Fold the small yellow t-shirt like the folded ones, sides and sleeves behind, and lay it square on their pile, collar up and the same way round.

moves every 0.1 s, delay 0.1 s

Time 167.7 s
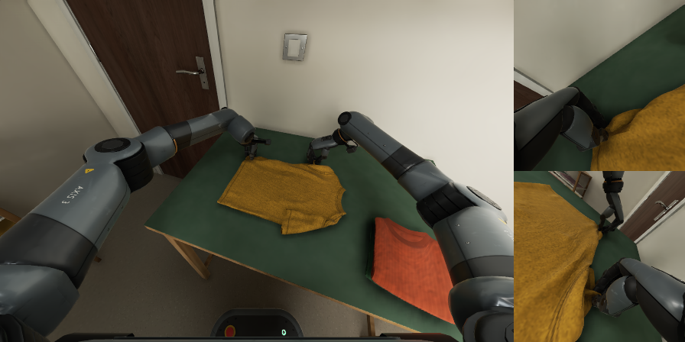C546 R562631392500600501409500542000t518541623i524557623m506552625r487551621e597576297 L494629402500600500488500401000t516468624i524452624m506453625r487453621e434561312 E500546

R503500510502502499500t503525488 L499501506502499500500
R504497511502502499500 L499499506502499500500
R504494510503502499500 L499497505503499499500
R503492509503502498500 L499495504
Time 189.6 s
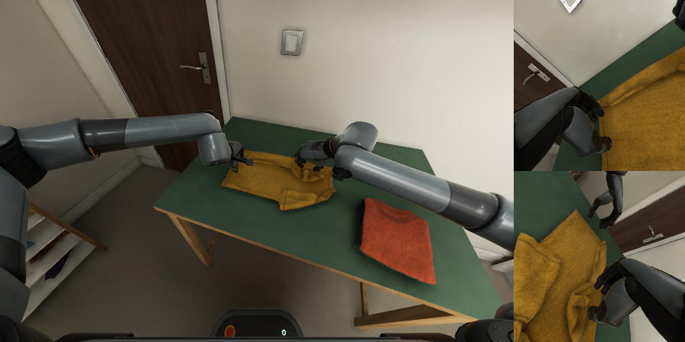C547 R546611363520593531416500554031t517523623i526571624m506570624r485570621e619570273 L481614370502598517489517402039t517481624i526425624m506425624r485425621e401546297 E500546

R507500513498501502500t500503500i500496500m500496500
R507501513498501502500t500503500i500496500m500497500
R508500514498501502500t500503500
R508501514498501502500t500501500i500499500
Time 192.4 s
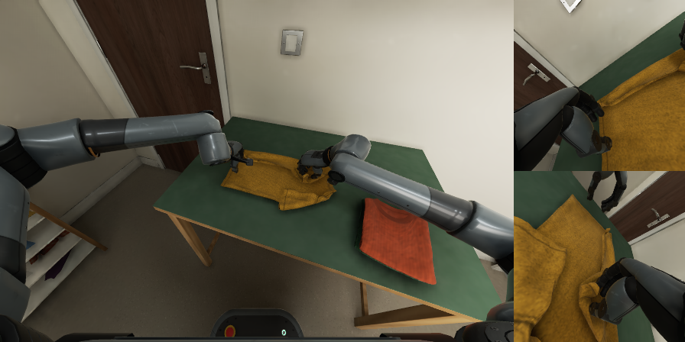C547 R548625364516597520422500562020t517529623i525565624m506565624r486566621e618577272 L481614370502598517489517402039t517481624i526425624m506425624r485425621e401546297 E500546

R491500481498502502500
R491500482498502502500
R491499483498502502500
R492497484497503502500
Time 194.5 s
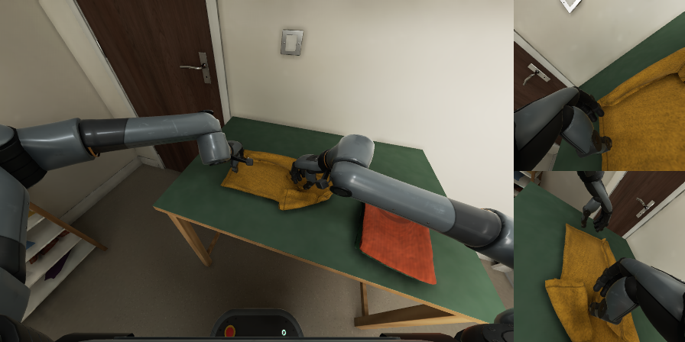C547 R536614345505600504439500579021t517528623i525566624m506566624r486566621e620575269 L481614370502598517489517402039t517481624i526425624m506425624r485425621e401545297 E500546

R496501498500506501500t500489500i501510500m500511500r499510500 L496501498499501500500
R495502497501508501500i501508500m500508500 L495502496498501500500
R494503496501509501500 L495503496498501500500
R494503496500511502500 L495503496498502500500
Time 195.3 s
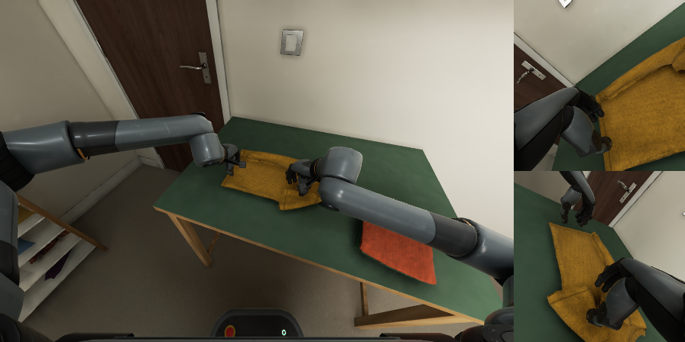C547 R532617342501600503466498594043t517517623i526577625m506577625r485576621e616583270 L476617367502599512485512402038t517481624i526426624m506426624r485425621e397545294 E500546

R494506496501514502500 L494506496497502501500
R495507496501514502500 L495506496498502500500
R495507497500513501500 L495506496498502500500
R496508497500511500500 L495507496498502500500
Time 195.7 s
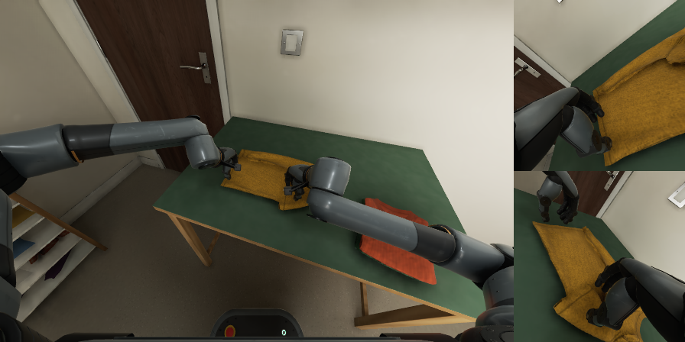C547 R530619341499600504483496599043t517517623i526577625m506577625r485576621e613588271 L474619365502600509482509402038t517481624i526426624m506426624r485425621e396545293 E500546

R496507498501510500500 L495507497498502500500
R496508498500510500500 L496507497
R497508498500509500500 L497507497499501501500
R498507499501508500500 L498507497499502501500
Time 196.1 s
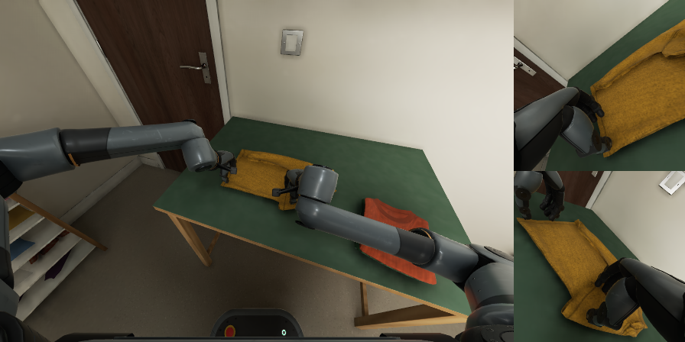C547 R528622340500600504499496600043t517517623i526577625m506577625r485576621e609593273 L472622364502600506480507402038t517481624i526426624m506426624r485425621e395546292 E500546

R498507498500507500500 L498506497499502500500
R498506498500506500500 L498505498499501500500
R498505499500505500500 L499504498499501500500
R500503500500503499500 L500503499
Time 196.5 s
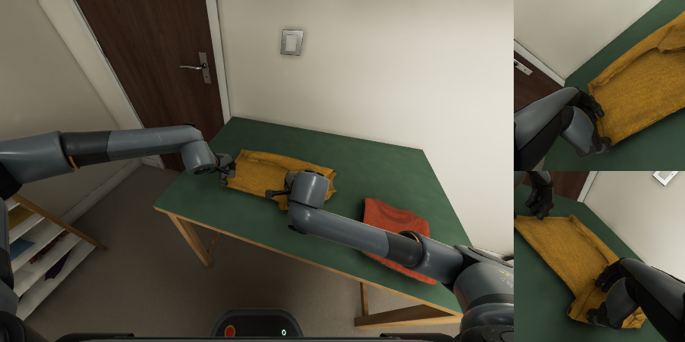C547 R527625339500600504509496599043t517517623i526577625m506577625r485576621e606597274 L472625363501600505478505403038t517481624i526426624m506426624r485425621e394547291 E500546

hold
L500500500
hold
Re502496502
R499500500e507486507
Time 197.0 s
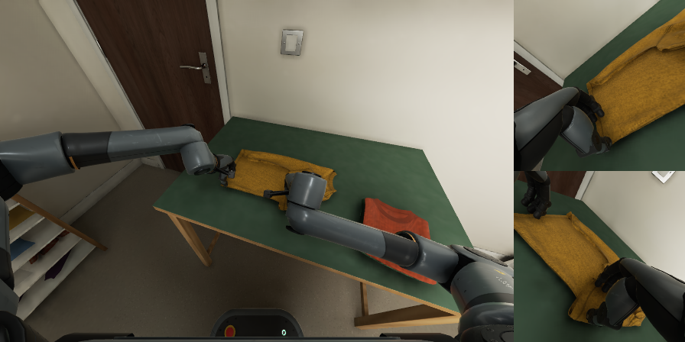C547 R527626339501600504511496599043t517517623i526577625m506577625r485576621e605597274 L471625363501600505477505403038t517481624i526426624m506426624r485425621e394547291 E500546

Re510476511
R500499501e511471513
Re510472512
Re506481508
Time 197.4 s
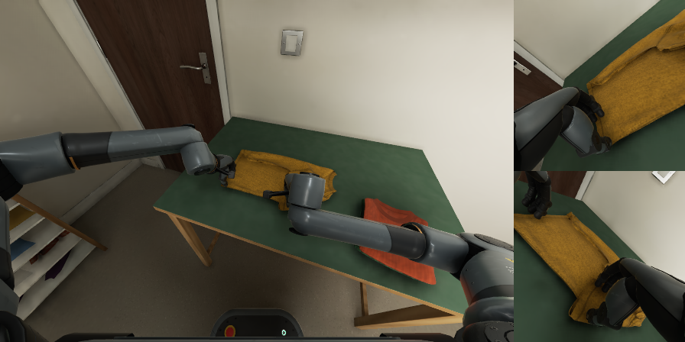C547 R527626340501600504511495599043t517517623i526577625m506577625r485576621e609586280 L471626363501600505477505403038t517481624i526426624m506426624r485425621e394547291 E500546

hold
hold
R501501500 L500501500
R501503500501500501500 L501503501
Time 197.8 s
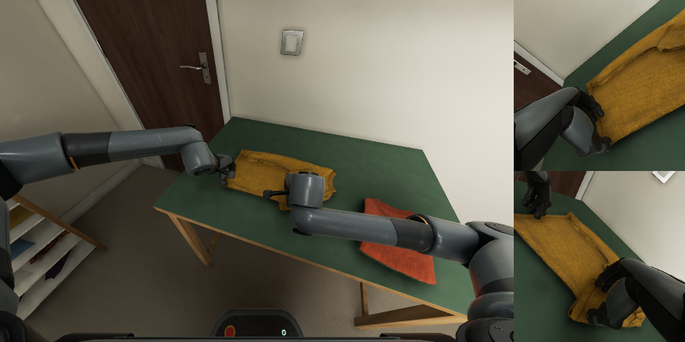C547 R527626340501600504511496599043t517517623i526577625m506577625r485576621e609584280 L471626363501600505477505403038t517481624i526426624m506426624r485425621e394547291 E500546

R501504501 L502505501499500501500
R501504501 L501504501
L500502501
hold
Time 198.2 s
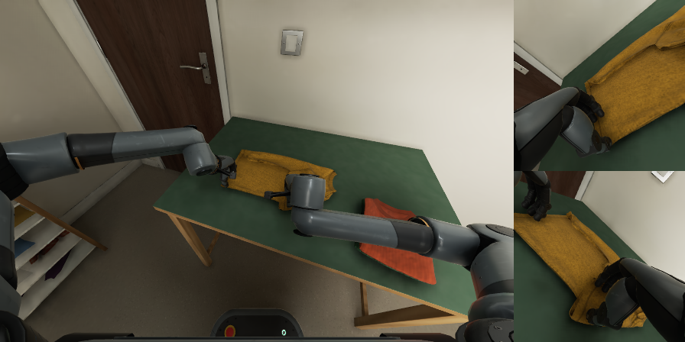C547 R527627340500600505511495599043t517517623i526577625m506577625r485576621e610584279 L472627363500600504477504403038t517481624i526426624m506426624r485425621e395548292 E500546

hold
hold
R500501500 L500501500
R500503500 L500502500
R500504500 L500503500
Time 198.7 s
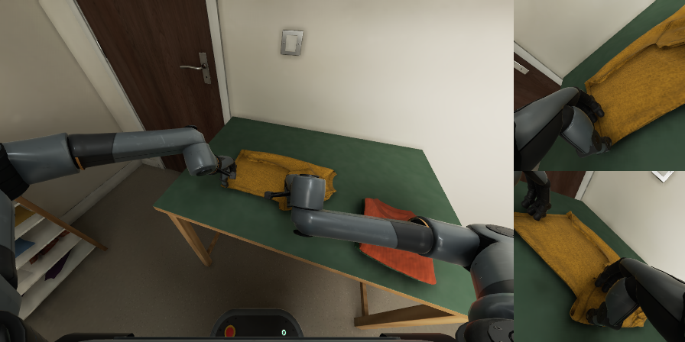C547 R527628340500600505511495599043t517517623i526577625m506577625r485576621e610585279 L472628363500600504477504403038t517481624i526426624m506426624r485425621e395548292 E500546

R500504500 L500504500
R500504500 L501504500
R500504500 L501503500
R500504500 L500504500
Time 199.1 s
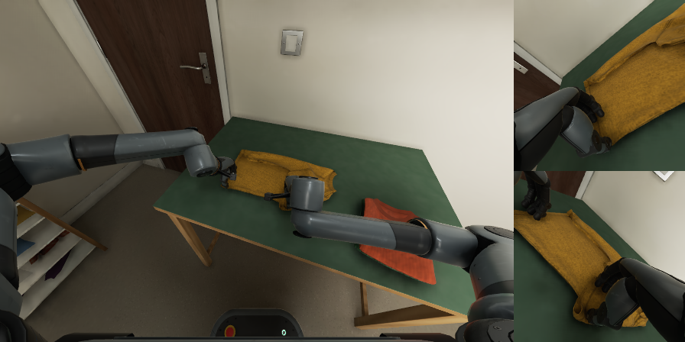C547 R527629340500600505511495599043t517517623i526577625m506577624r485576621e610585279 L472629363500600504477504403038t517481624i526426624m506426624r485425621e396549293 E500546

R500505500
hold
L500505500
Rt501499501
L500504500
R500504501 Lt501500500
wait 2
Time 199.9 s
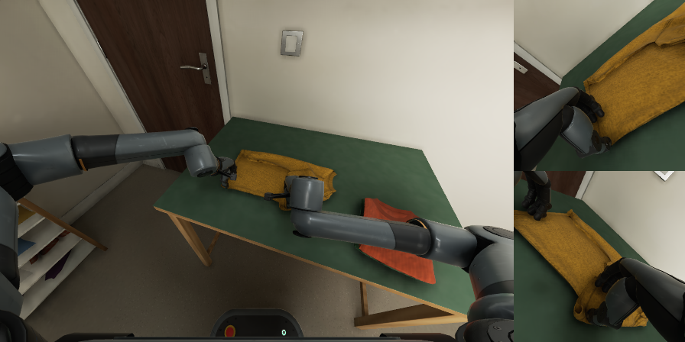C547 R527629340500600505511495599043t516517624i526577625m506577624r485576621e609585280 L472629363500600504477504403038t516480623i526426624m506426624r485425621e396549293 E500546

hold
R501504500t501505500i500495500m500495500r500495500 Lt501496500i500504500m500504500r500505500
hold
Rm500495500r500494500 Li500504500m500505500r500505500
Rt500505500i500496500m500495500r501494500 L500504501t501496500i500504500m500505500r500505500
Rt500505500i500496500m500495500r501494500 Lt501496500i500504500r500505500
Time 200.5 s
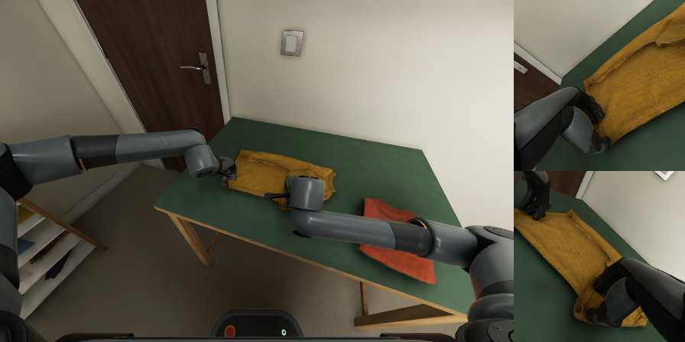C546 R527629340500600505511495599037t517519624i526572625m506572624r485571621e610585280 L472629363500600504477504403033t516480623i526430624m506430624r485430621e396549294 E500546

Rt500506500i500496500m500495500r501494500 L500505501t501495500i500504500m500505500r500505500
Rt500501500i500495500m500495500r501494500 Li500504500m500505500r500505500
Ri500495500m500495500r501494500 Lt501499500i500504500m500505500r500505500
Ri500495500m500495500r501494500 L500504502i500505500m500505500r500505500
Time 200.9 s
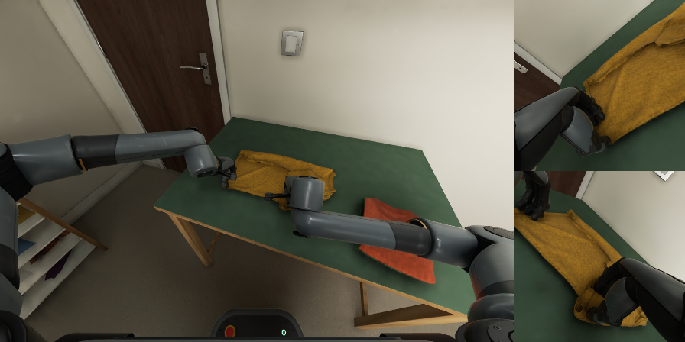C546 R527629340500600505511495599031t516520624i525568625m506566625r486564621e610585280 L472629363500600504477504403028t516479624i525434625m506436624r486436621e396549294 E500546

Ri500495500m500495500r501494500 Li500505500m500505500r500506500
Ri500495500m500495500r501494500 Li500505500m500505500r500506500
Ri500495500m500494500r501494499 Li499506500m500505500r501506500
Ri500495500m500494500r501494499 Li499506500m500505500r501506500
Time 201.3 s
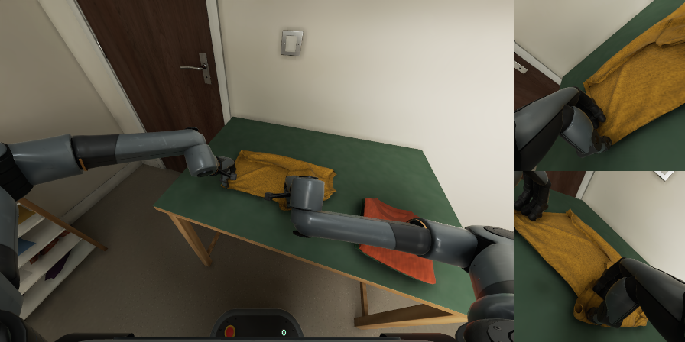C547 R527629340500600505511495599025t516519624i525561625m506560625r487555622e610585279 L472629363500600504477504403024t516480624i525439625m506442625r487444621e396549293 E500546

Ri499495500m500494500r501494500 L500505500i499507500m500505500r501506500
Ri499494500m500494500 Li499508499m500505500r501506500
Ri499494500m500494500r500497500 Lm500506500
Ri499494499m500493499 Li500503499m500506500
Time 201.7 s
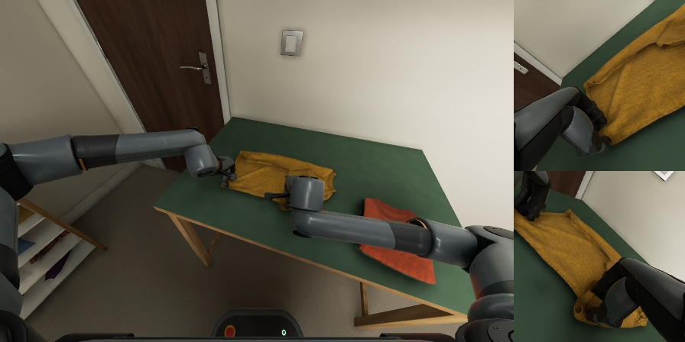C547 R527629340500600505511495599020t516518624i524555625m506554625r487549621e610585279 L472629364501600504477504403018t517480624i524444626m506448625r487451622e396549293 E500546

R500505500i499493499 Lt501485498i499509497m500503498
Rt501518497i499493497m500496497r500499500 Lt502474494i499514495m500505496
Rt502529493i499489495m500495496 Lt503467489i498519492m500507495
R501504501t504537489i499486493m500493496 Lt503474491
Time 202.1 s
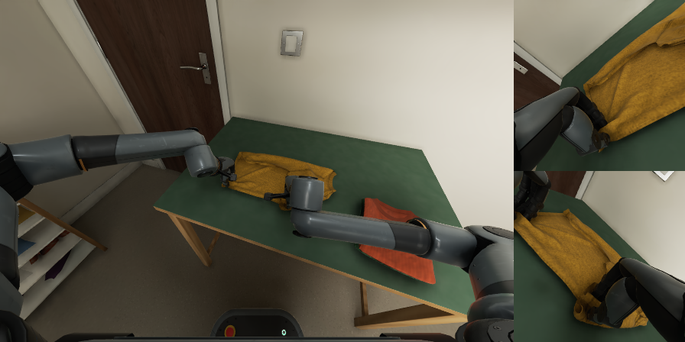C547 R527629340500600505511495599012t516520624i524548624m506548624r487548621e609586280 L472629363500600504477504403001t517470622i524452623m506453623r487452621e396549293 E500546

Rt504527490i499489495 Lm500507498
R501503501t504527490i499487494m500493497 Li499515493m500507497
R501504501t504527490i499486494m500492497 Lt503474490i499516493m500508497
Rt504528490 L500505501
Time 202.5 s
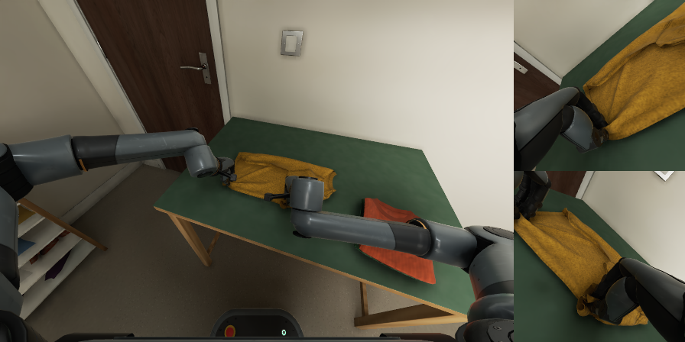C547 R527630340500600505511495599000t516531623i523547623m506546623r487547621e610586279 L472629363500600504477504403000t517468623i524453624m506453624r487452621e396549293 E500546

Ri499485493 Lt503473490
R501505501t504529489
Rt504530489
Lt503472489
hold
Rt504530488
R501505501
hold
R501504501
L499504500
R501505501
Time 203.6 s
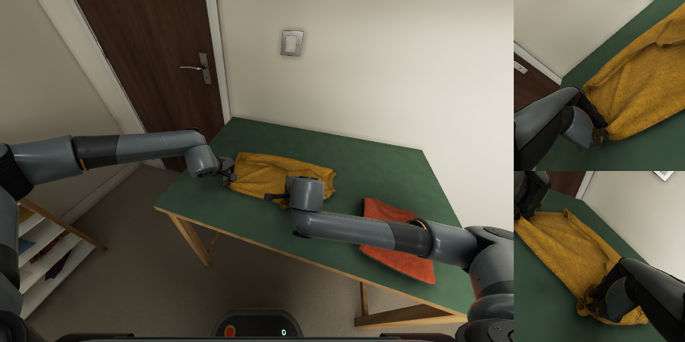C546 R527629340500600505511495599000t516531623i523546623m506546624r487547621e610586280 L472629364500600504477504403000t517468623i523453624m506455624r487452621e396549294 E500546

hold
hold
R501502501 L500502501
R501500501 L500500501
R501497502499500500500 L500498501
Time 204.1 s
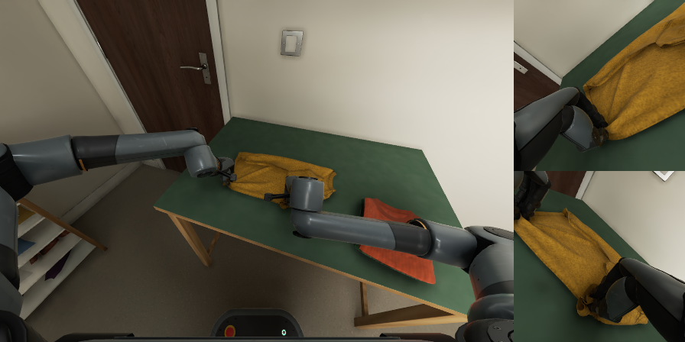C547 R527629340500600505511495599000t516532623i523546623m506546624r487547621e610586279 L472629363500600504477504403000t517467623i523453624m506455624r487452621e396549293 E500546

R501494502 L500495500
R500492502 L500493500500500499500
R500492501499500499500 L499493500
R501492502 L499494500
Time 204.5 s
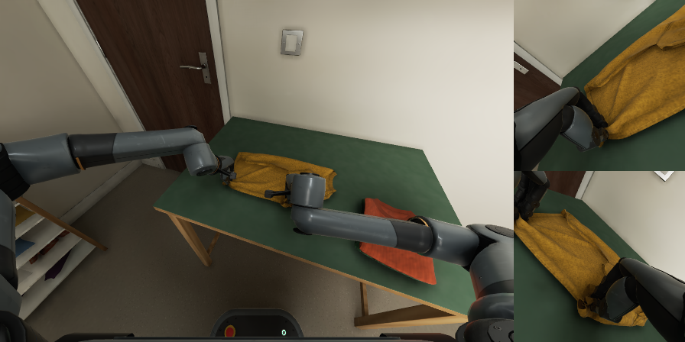C547 R527627340500600504511496599000t516532623i523546623m506546624r487547621e610585279 L472627363501600504477504403000t517467623i523453624m506455624r487452621e395548292 E500546

R501492503499500500500 L500495501
R502492505497500500500 L500495501498500501500
R503492508495500500500 L500495501497500501500
R503492512494500501500 L501496503497500501500
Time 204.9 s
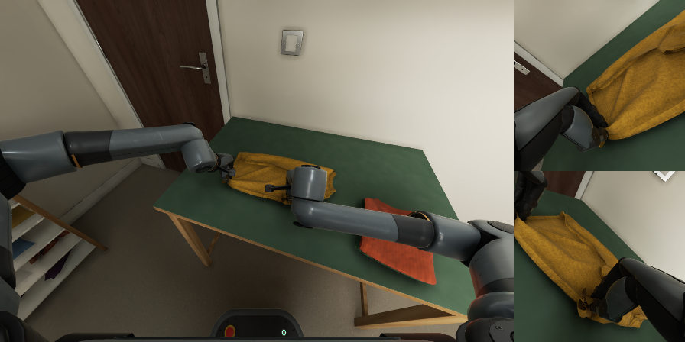C547 R528624342501600501511499599000t516532623i523546623m506546624r487547621e609583281 L472625363501600503477503403000t517467623i523453624m506455624r487452621e395547292 E500546

R504493514494500501500 L502497504497500500500
R505494515494500501500 L502497504497500500500
R505496514494500501500 L501498504497500501500
R504498513494500501500 L501499505497500501500
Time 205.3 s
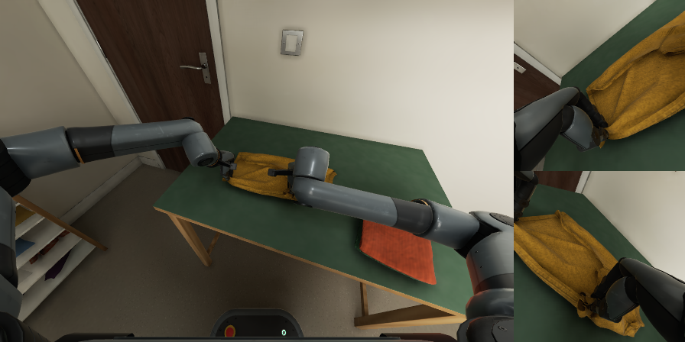C547 R530621348499600491511509599000t516532623i523546623m506546624r487547621e608580285 L473623365500600497477498403000t517467623i523453624m506455624r487452621e397547294 E500546

R504500513494500501500 L502500505496500501500
R504500512494500501500 L502501506497499501500
R504501511495500500500e496495507 L502501506497499501500
R504501510495500500500e496495507 L502500505497500501500
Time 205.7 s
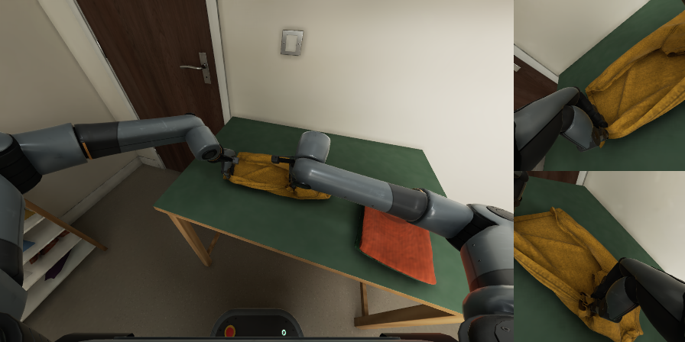C547 R531620353498598483510517598000t516532623i523546623m506546624r487547621e606579287 L473623367499600493478493403000t517467623i523453624m506455624r487452621e399547296 E500546

R503501509496500501500e496497506 L502500506497500500500
R502501508496500501500 L502501506498499500500
R502501508496500501500 L501501505498499501500
R503502507497500500500 L501500504
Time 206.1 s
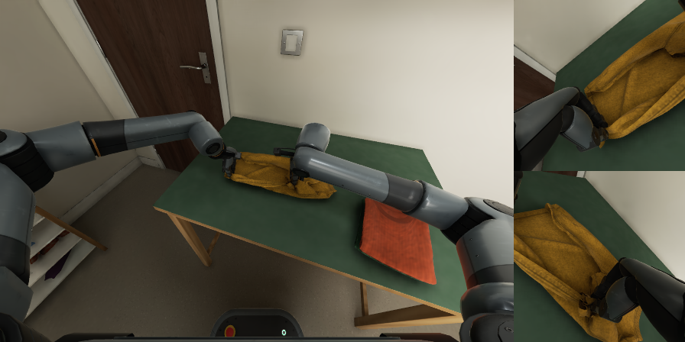C547 R533621357498597475510525596000t516532623i523546623m506546624r487547621e604578290 L474623369498599488479488403000t517467623i523453624m506455624r487452621e402548298 E500546

R502502505498500500500 L501501504499500500500
R501501503 L501500503499500500500
R500500501499500500500
hold
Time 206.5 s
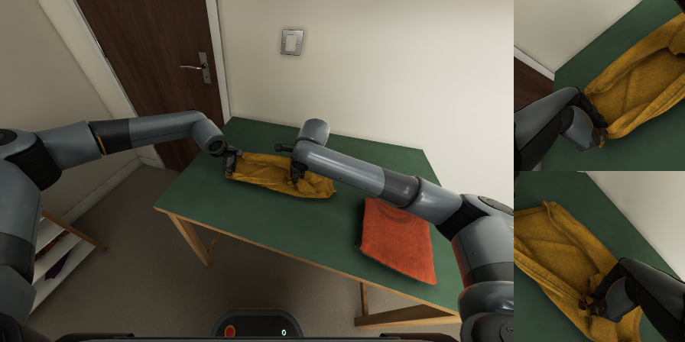C547 R533622359498596473510527596000t516532623i523546623m506546624r487547621e603578291 L474623371497599486479486403000t517467623i523453624m506455624r487452621e403549299 E500546

hold
R501500502 L500500501
R502500504499500500500 L501500502499500500500
R502500506498501501500 L501501503
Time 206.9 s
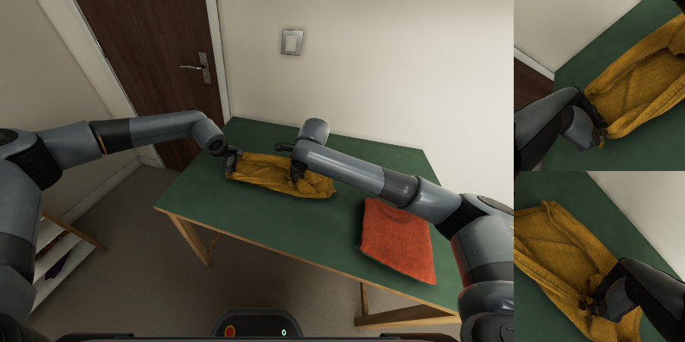C547 R534622359498596472510528595000t516532623i523546623m506546624r487547621e603578291 L474623371497599486479486403000t517467623i523453624m506455624r487452621e403549299 E500546

R502501507497501501500 L501501503499500501500
R503501508497500500500 L501500504499500501500
R504501509497500500500 L502500505498500500500
R503500509497500501500 L502500505498500500500
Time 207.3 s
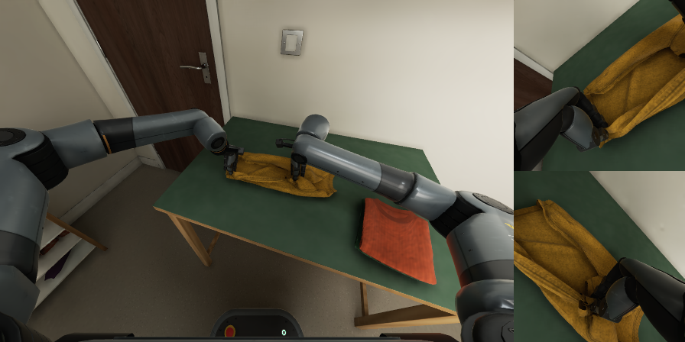C547 R534622362497595468511532594000t516532623i523546623m506546624r487547621e601577293 L475623372497599485479484403000t517467623i523453624m506455624r487452621e405549300 E500546

R503500509497500501500 L501500504
R503501509498500500500 L502500504499500501500
R503501509498500500500 L502500504
R503500508497500501500 L502500504498500500500
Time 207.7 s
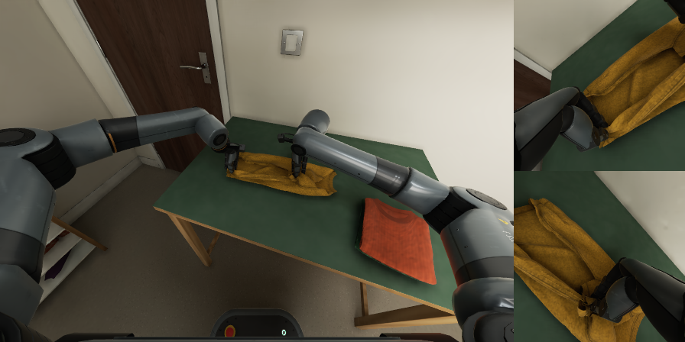C547 R536622366496593464510536593000t516532623i523546623m506546624r487547621e599577295 L476623374496598482479482404000t517467623i523453624m506455624r487452621e407550302 E500546

R503500508497500501500 L501500504
R502500506 L501500503499500500500
R502500505499500500500 L501500503
hold
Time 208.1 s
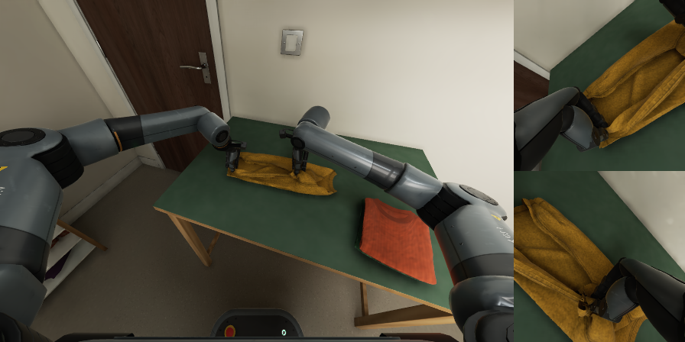C547 R537622369495592460510540591000t516532623i523546623m506546624r487547621e597576297 L476623376496598480479480404000t517467623i523453624m506455624r487452621e409551303 E500546

hold
R500500500
hold
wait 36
R500500501503500499500t504528489i499486493m500493496 L500500501502500500500t503474490
